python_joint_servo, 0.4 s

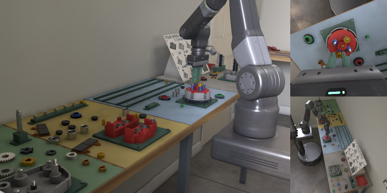R joints 30 32 95 0 52 164, 412 -277 951, 0 0 -100, 24 97 0, 19. Torso joints 465. Base. Camera -184 1099 1283, 52 -81 -27, -84 -55 3
arm.servo_j([0.520, 0.565, 1.665, -0.001, 0.911, 2.860])
arm.gripper.move(0.019)
torso.move(0.465)
base.move(0.000, 0.000, 0.000)

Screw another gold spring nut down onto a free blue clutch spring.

arm.servo_j([0.520, 0.566, 1.665, 0.002, 0.911, 2.900])
arm.gripper.move(0.034)
